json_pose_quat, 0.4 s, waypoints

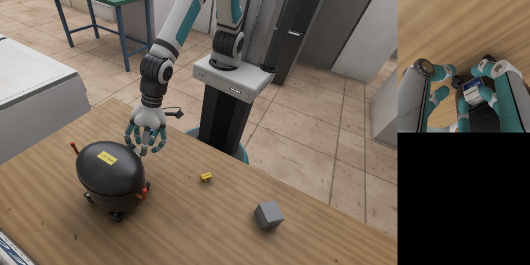R 633 51 109, 32 3 -95, 94 8 32, 49, tips 0 -33 147, 30 -10 146, 20 26 147, -19 26 147, -31 -10 146. Base. Camera 925 414 635, -61 -35 -71, -58 81 9
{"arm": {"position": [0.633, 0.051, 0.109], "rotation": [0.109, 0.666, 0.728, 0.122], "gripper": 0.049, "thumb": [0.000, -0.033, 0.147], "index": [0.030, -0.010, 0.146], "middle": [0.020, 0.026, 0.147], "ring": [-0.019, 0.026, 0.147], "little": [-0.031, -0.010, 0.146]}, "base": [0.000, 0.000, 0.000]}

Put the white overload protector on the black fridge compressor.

{"arm": {"position": [0.635, 0.050, 0.110], "rotation": [0.110, 0.666, 0.728, 0.122], "gripper": 0.037, "thumb": [0.000, -0.035, 0.147], "index": [0.032, -0.010, 0.146], "middle": [0.010, 0.027, 0.144], "ring": [-0.008, 0.026, 0.144], "little": [-0.033, -0.011, 0.146]}}
